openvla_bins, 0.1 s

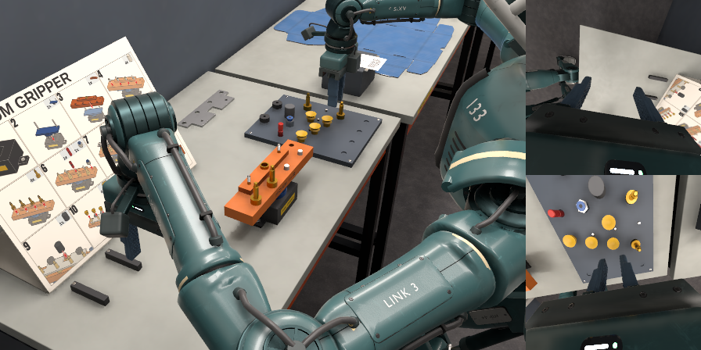R 165 -175 1269, 0 80 60, 46 -53 71, 23. L -136 112 731, -2 81 59, -88 -30 38, 76. Base. Camera 699, 0 -80 -60

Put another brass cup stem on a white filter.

133 123 139 128 128 128 54 128 128 128 128 128 128 176 128 128 128
